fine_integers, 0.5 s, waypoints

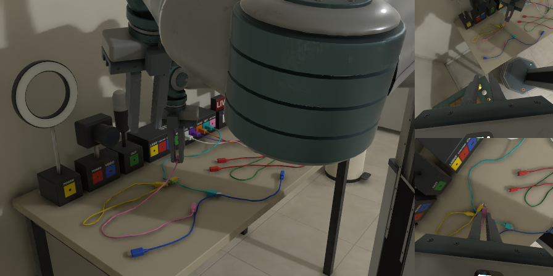R 495 -283 852, 0 -8 -100, -99 11 -1, 13. L 506 194 1161, 16 -31 -94, -89 -46 0, 28. Base. Camera 397 849 1425, 1 -91 -41, -100 -1 0
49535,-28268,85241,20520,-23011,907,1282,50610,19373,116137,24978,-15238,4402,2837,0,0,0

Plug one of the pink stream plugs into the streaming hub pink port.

40679,-48047,84626,26706,-15673,1182,0,50644,19327,116150,24985,-15237,4398,2837,-1,5,3
